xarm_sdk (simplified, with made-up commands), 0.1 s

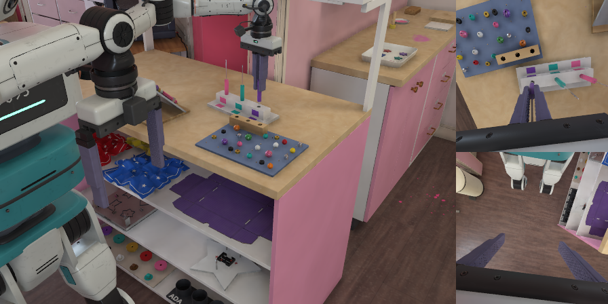R 371 37 235, 0 0 -100, 0 100 0, 128. L 223 752 118, 0 -1 -100, -98 18 0, 11. Base. Camera 853 -380 665, -47 71 -52, 84 55 -1
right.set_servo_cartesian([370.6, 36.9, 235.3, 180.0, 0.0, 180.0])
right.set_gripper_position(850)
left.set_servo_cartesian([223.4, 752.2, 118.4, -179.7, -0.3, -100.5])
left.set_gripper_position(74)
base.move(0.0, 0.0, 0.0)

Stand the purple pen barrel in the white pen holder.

right.set_servo_cartesian([370.6, 36.7, 235.3, 180.0, 0.0, 180.0])
left.set_servo_cartesian([222.7, 751.9, 118.4, -179.8, 0.0, -100.3])
left.set_gripper_position(47)
